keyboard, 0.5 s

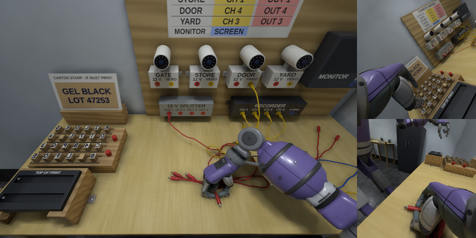R 121 519 187, 3 91 -42, -100 0 -6, 2, tips 18 33 107, 19 57 108, 6 43 74, -10 40 66. L -460 294 204, 14 93 35, -35 38 -86, 17, tips 15 -24 124, 16 -69 125, 6 -43 74, -10 -40 66. Base. Head 0 43. Camera 516, 0 68 74, 100 0 0

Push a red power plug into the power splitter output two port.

R> x2 thumb 1 13 -5 index 2 -11 -6 middle 0 0 -6 ring 0 0 -5 L> x1
